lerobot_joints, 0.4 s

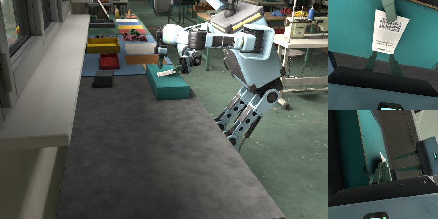R joints 102 31 -115 132 -26 -73 19, 451 0 102, 81 55 -19, 23 -1 97, 0. L joints 122 11 -94 82 90 -86 -110, 545 4 134, 9 0 -100, 1 100 0, 34. Torso joints 394. Base. Camera 893 1990 710, -17 -90 -40, -98 18 2
{"right_j1.pos": 102.3, "right_j2.pos": 31.0, "right_j3.pos": -115.4, "right_j4.pos": 132.2, "right_j5.pos": -25.8, "right_j6.pos": -72.5, "right_j7.pos": 19.2, "right_grip.pos": 0, "left_j1.pos": 122.5, "left_j2.pos": 10.6, "left_j3.pos": -93.8, "left_j4.pos": 81.7, "left_j5.pos": 90.2, "left_j6.pos": -86.2, "left_j7.pos": -109.6, "left_grip.pos": 31, "t1.pos": 394.3, "forward.pos": 0.0, "left.pos": 0.0, "turn_left.pos": 0.0}

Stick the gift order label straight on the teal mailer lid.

{"right_j1.pos": 102.4, "right_j2.pos": 31.0, "right_j3.pos": -115.4, "right_j4.pos": 132.2, "right_j5.pos": -25.8, "right_j6.pos": -72.5, "right_j7.pos": 19.2, "right_grip.pos": 0, "left_j1.pos": 120.9, "left_j2.pos": 10.4, "left_j3.pos": -94.1, "left_j4.pos": 80.4, "left_j5.pos": 90.1, "left_j6.pos": -85.7, "left_j7.pos": -110.7, "left_grip.pos": 18, "t1.pos": 394.3, "forward.pos": 0.1, "left.pos": 0.2, "turn_left.pos": 0.0}
